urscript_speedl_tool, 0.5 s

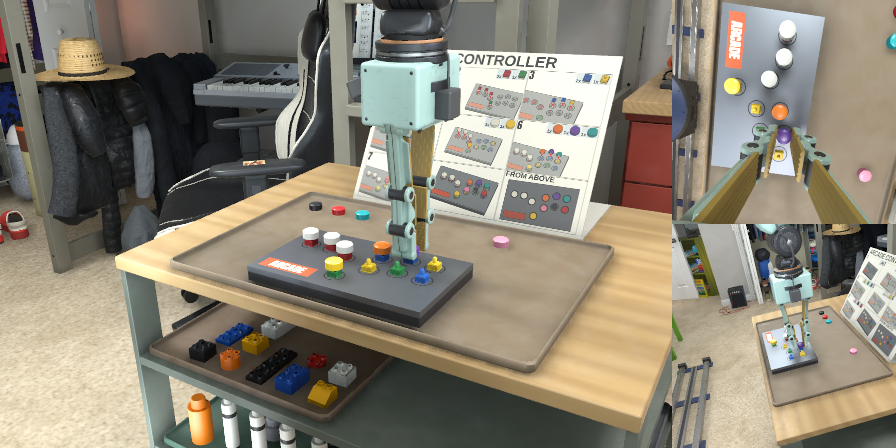R 89 351 846, 0 100 0, 56 0 83, 23. Camera 418, -1 36 93, 100 4 0

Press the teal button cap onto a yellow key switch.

speedl(in_tool([0.000, 0.000, -0.004, 0.00, 0.00, 0.00]), a=5)
rq_move(200)
